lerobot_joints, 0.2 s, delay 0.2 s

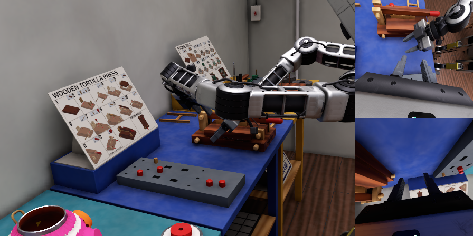R joints 102 -9 -123 77 58 -45 -91, 553 136 100, 66 26 -71, -37 93 -1, 51. L joints 101 53 -95 72 133 -82 -72, 519 238 237, 0 -65 -76, -100 0 0, 38. Torso joints 419. Base. Camera -281 1175 643, 67 -67 -33, -73 -68 -9
{"right_j1.pos": 102.4, "right_j2.pos": -8.9, "right_j3.pos": -123.0, "right_j4.pos": 76.9, "right_j5.pos": 58.0, "right_j6.pos": -45.0, "right_j7.pos": -91.0, "right_grip.pos": 46, "left_j1.pos": 101.0, "left_j2.pos": 52.7, "left_j3.pos": -95.3, "left_j4.pos": 71.9, "left_j5.pos": 133.3, "left_j6.pos": -82.2, "left_j7.pos": -71.8, "left_grip.pos": 35, "t1.pos": 418.8, "forward.pos": 0.0, "left.pos": 0.0, "turn_left.pos": 0.0}

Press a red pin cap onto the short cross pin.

{"right_j1.pos": 102.3, "right_j2.pos": -9.1, "right_j3.pos": -122.9, "right_j4.pos": 76.5, "right_j5.pos": 58.3, "right_j6.pos": -45.0, "right_j7.pos": -91.1, "right_grip.pos": 46, "left_j1.pos": 101.0, "left_j2.pos": 52.9, "left_j3.pos": -95.3, "left_j4.pos": 71.7, "left_j5.pos": 133.3, "left_j6.pos": -82.4, "left_j7.pos": -72.0, "left_grip.pos": 35, "t1.pos": 418.8, "forward.pos": 0.0, "left.pos": 0.0, "turn_left.pos": 4.2}
